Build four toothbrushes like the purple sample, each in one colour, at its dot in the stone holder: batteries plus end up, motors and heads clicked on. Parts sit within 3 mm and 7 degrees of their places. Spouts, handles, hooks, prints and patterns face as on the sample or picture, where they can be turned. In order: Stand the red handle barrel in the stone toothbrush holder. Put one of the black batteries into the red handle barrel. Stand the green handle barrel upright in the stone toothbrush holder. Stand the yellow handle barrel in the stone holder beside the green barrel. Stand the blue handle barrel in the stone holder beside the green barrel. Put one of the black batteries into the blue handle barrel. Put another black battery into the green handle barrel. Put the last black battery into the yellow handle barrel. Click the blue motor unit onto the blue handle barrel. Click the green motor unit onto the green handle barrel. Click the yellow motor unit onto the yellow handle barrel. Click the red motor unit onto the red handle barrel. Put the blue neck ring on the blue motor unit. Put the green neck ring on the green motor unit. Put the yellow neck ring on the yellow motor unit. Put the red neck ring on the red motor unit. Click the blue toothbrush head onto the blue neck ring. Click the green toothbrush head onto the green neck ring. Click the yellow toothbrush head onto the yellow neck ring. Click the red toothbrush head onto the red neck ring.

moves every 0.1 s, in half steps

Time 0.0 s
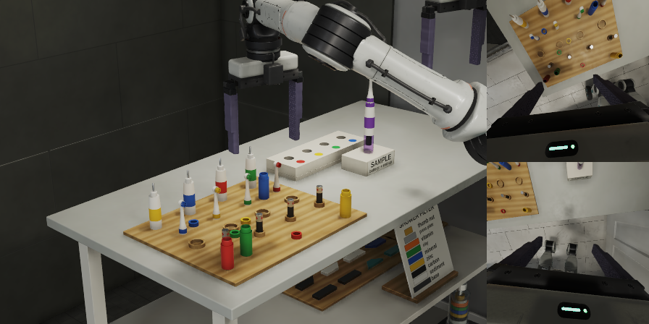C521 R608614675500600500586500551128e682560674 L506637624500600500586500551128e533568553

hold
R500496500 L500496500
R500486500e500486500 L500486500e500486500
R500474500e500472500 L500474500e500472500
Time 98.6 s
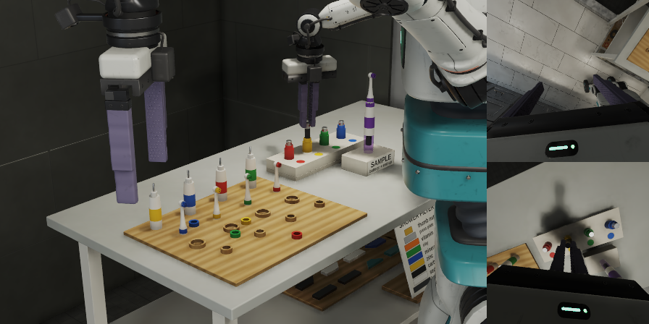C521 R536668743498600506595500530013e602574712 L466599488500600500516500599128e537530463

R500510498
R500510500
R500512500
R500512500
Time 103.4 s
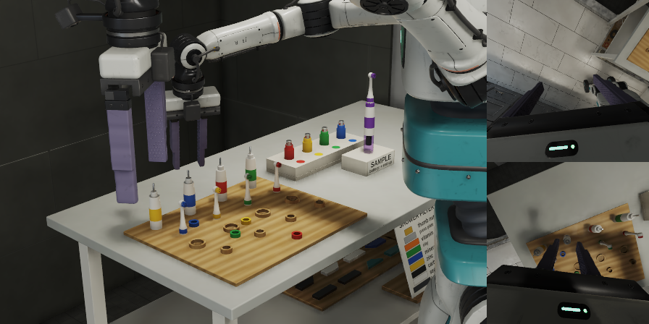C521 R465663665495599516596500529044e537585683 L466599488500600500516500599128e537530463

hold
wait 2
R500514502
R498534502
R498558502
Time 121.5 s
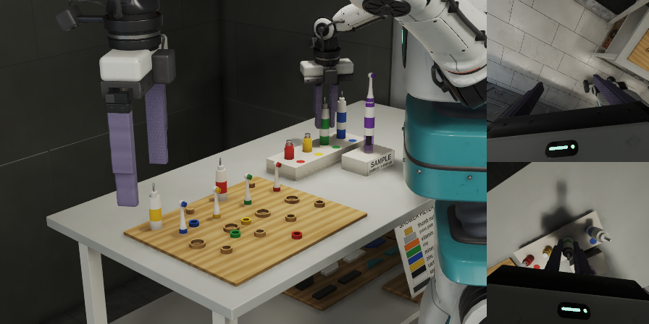C521 R548672755499600507598500518025e604574712 L466599487500600500516500599128e537530463

hold
R500528498
R500518498
R502510500
R502502500498500500519
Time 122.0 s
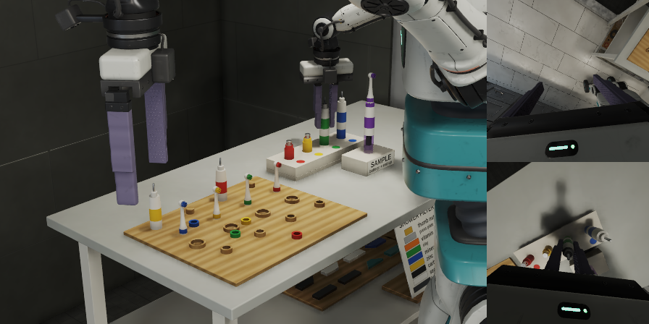C521 R548672755499600507598500518025e604573712 L466599488500600500516500599128e537530463

hold
R500502498
hold
hold
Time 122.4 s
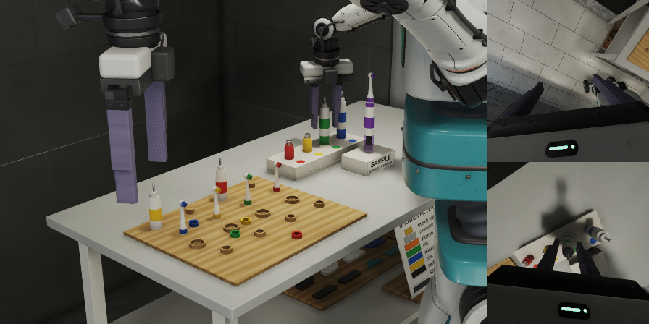C521 R548673755499600506598500518044e604573712 L466599488500600500516500599128e537530463

hold
R500484494
R501466486500498500500
R500442472502494500500
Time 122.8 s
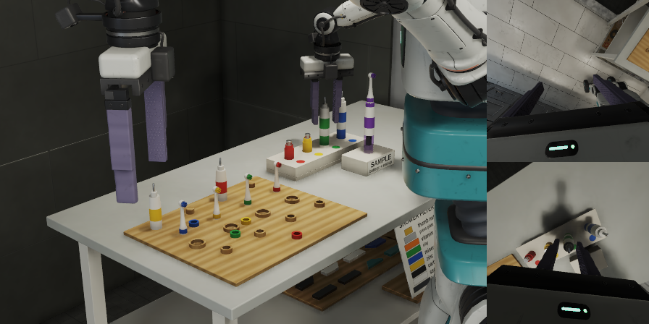C521 R548667753499600506598500519044e606571712 L466599488500600500516500599128e537530463

R493424457504492502500e547474493
R479422445506490502500e541480492
R464432434506490502500e524492495
R448452429504488504500
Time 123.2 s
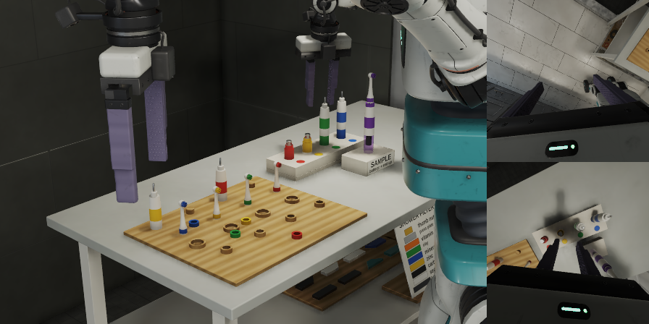C521 R542651740496599511596501526044e614567710 L466599488500600500516500599128e537530463

R436474426504488504500
R429490423506488502500
R424500425506486502500
R422506425506486504500
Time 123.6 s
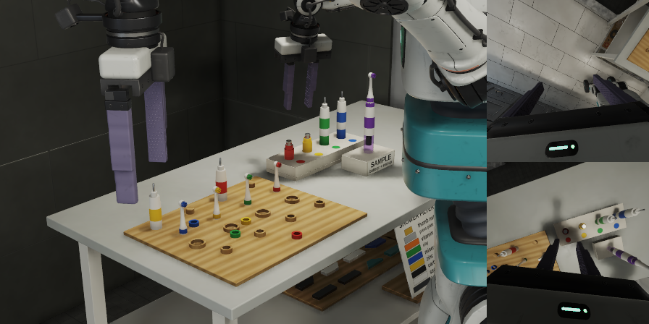C521 R526649724492599515593502536044e607570712 L466599488500600500516500599128e537530463

R422508427506486504500
R422508427506486504500
R420506427506484504500
R422504427508484504500
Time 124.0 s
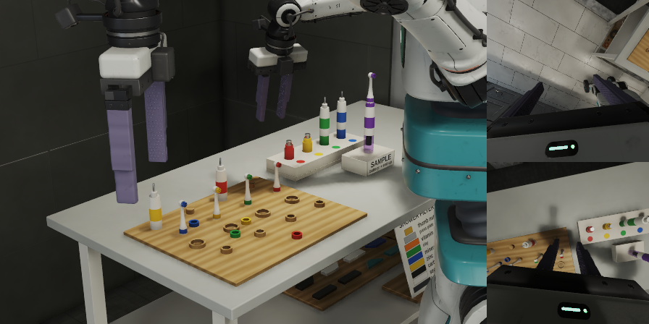C521 R509651707487597519588502547044e593577712 L466599488500600500516500599128e537530463

R422506427508486506500
R422506425506486506500
R422506427506484504500
R422506427508484504500
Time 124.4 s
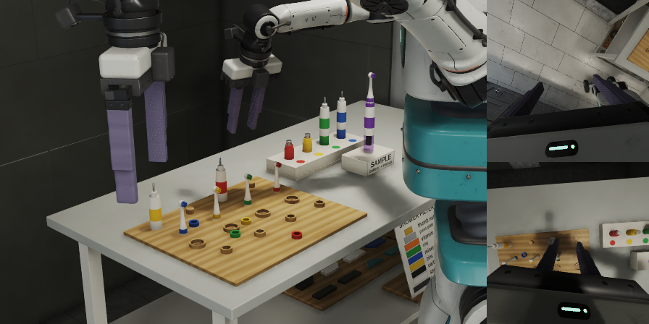C521 R492652691482596522582503556044e575583708 L466599488500600500516500599128e537530463

R422506427508486504500e416518465
R422504425508486504500e418510461
R422504425508486504500e423514455
R422506427506486504500
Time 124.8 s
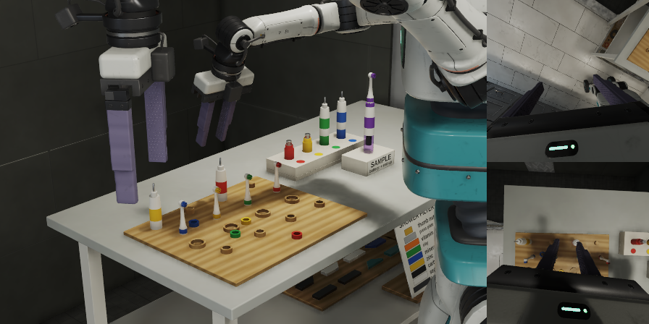C521 R475653675477594526576501565044e556587699 L466599488500600500516500599128e537530463

R422506427506486504500
R422504425506488506500
R424506425506488506500
R424510427506488504500
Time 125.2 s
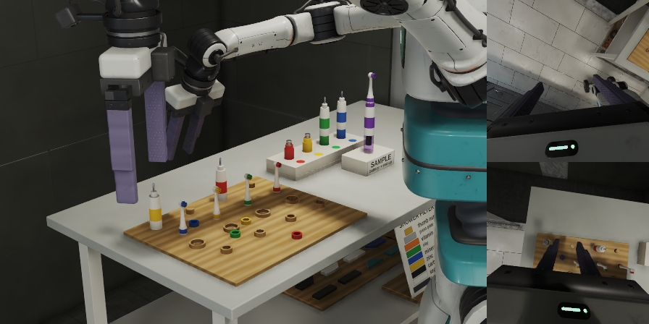C521 R458655659471592527570500572044e541589685 L466599488500600500516500599128e537530463

R430514432504490504500
R445520446504492504500
R462526464502494502500
R481528483
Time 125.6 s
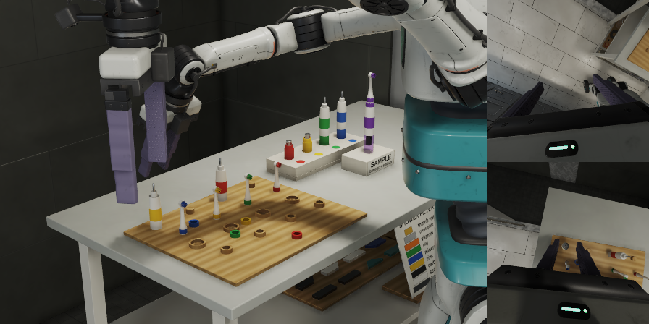C521 R447659648469591528566500575044e531591671 L466599488500600500516500599128e537530463

R494526496
R500516500500500502500
hold
hold
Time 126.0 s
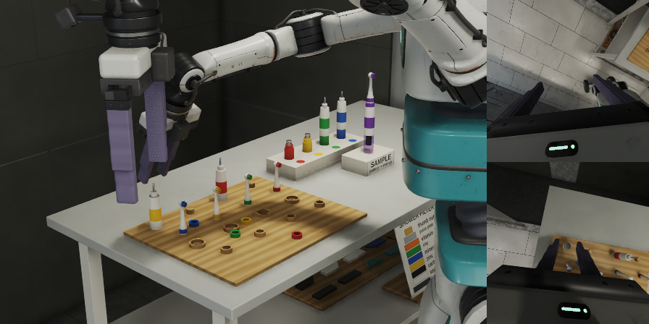C521 R447662648468591528566500575044e531593670 L466599488500600500516500599128e537530463

hold
hold
R500514500
R502534498
R502558498
